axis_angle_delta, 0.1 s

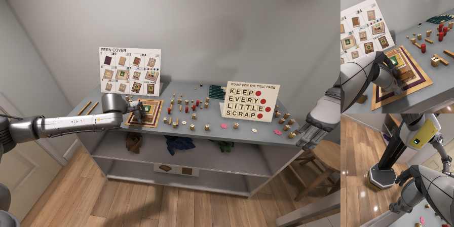R 497 -421 153, 0 0 -100, -71 71 0, 62, tips 12 12 134, 26 90 136, 7 90 135, -11 43 71. L 657 236 16, 6 -26 -96, -100 -3 -5, 7, tips 17 -35 123, 18 -67 124, 7 -49 67, -11 -47 60. Base. Head 8 41. Camera 138 11 535, 74 10 -66, 14 -99 0

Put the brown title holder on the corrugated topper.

right position: 0.0 0.0 0.0; gripper: 6.3; thumb: -0.1 0.0 0.0; index: 0.0 0.0 0.0; middle: 0.0 0.0 0.0; ring: 0.0 0.0 0.0
left position: 0.0 0.0 0.0; gripper: 0.0; thumb: 0.0 -0.5 -0.2; index: 0.1 0.6 -0.2; middle: 0.0 0.0 0.0; ring: 0.0 0.0 0.0
base: 0.0 0.0 0.0
head: -0.1 0.0
